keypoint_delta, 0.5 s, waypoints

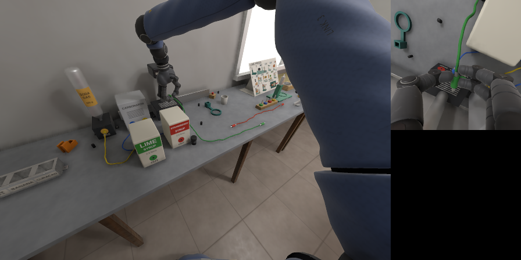R -142 363 728, 9 98 17, -65 19 -74, 8, tips 0 -16 158, 15 13 160, -15 15 161. Base. Head -5 40. Camera 566, 0 65 76, 100 0 0

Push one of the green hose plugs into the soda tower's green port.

R454608524516496502522496518t500505497i500495497m500493497 B500500500
